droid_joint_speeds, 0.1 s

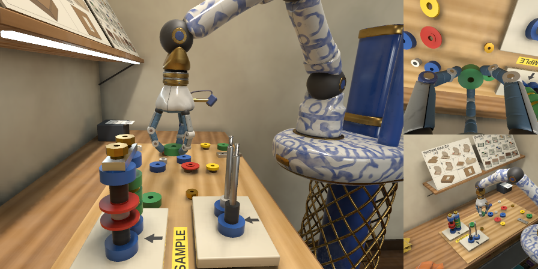R joints -19 38 -20 89 14 55 -58, 572 49 124, 1 -1 -100, 60 80 0, 42, tips 0 -28 146, 25 14 146, -27 16 146. Torso joints 526. Base. Camera 713 600 300, -35 -91 -25, -94 35 4

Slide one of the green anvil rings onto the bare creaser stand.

[-0.32, -0.34, 0.07, 0.05, -0.18, 0.20, 0.11, 0.81, 0.000, 0.000, 0.000, 0.000, 0.000, 0.000, 0.000, 0.000, 0.000, 0.000, 0.000, 0.000, 0.00]
